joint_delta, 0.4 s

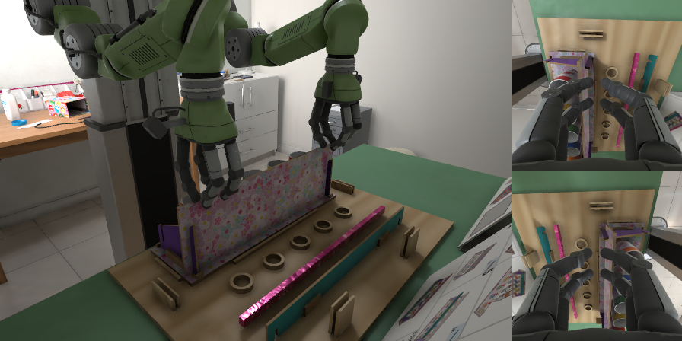R joints -1 -28 80 55 129 136 -49, 458 -188 1012, 1 0 -100, -100 1 -1, 11, tips 19 -13 147, 18 13 146, -18 13 147, -18 -13 146. L joints -6 -23 71 61 125 141 -50, 462 158 1011, 0 0 -100, 100 -1 0, 9, tips 18 12 146, 18 -13 146, -18 -13 147, -18 13 147. Torso joints 847. Base. Camera 841 -478 1257, -64 66 -40, 72 70 -1

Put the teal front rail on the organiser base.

R522744316376574386550507t500497500i500504500m500504500r500496500 L529729315385591368562509t500505500i500496500m500496500r500504500 B500500500
